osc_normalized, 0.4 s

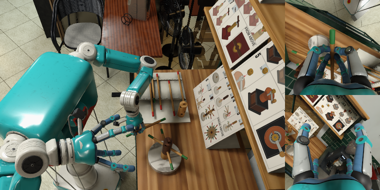R 422 -203 1489, 78 58 -24, 58 -81 -8, 126, tips 0 -73 123, 72 0 123, 0 72 123, -72 0 123. L 363 87 1017, 20 -13 -97, -98 -1 -20, 14, tips 0 13 122, 14 0 122, 0 -14 122, -13 0 122. Base. Camera 543 -460 2054, -17 59 -79, 95 31 2

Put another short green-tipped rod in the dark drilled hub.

[0.000, 0.000, 0.000, 0.000, 0.000, 0.000, -1.00, 0.000, 0.000, 0.000, 0.000, 0.000, 0.000, 0.000, 0.000, 0.000, 0.000, 0.000, 0.000, -0.109, -0.553, 0.003, 0.193, 0.190, -0.321, 0.99, 0.000, 0.000, 0.000, 0.000, 0.000, 0.000, 0.000, 0.000, 0.000, 0.000, 0.000, 0.000, 0.000, 0.000, 0.000]
